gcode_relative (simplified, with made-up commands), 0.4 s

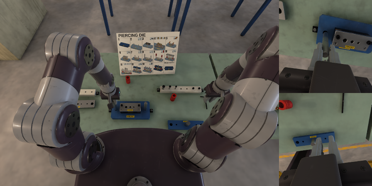R 333 -375 1057, 1 0 -100, 0 -100 0, 17. L 352 146 1004, 0 0 -100, -2 -100 0, 17. Base. Head -1 61. Camera 8 -2 1727, 48 -1 -88, -1 -100 0

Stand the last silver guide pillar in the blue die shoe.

T1 G91 G1 X-0.4 Y-0.1 Z0.1
T2 G91 G1 X1.9 Y1.6 Z-7.3 A0.0 B0.0 C0.0 S0.4
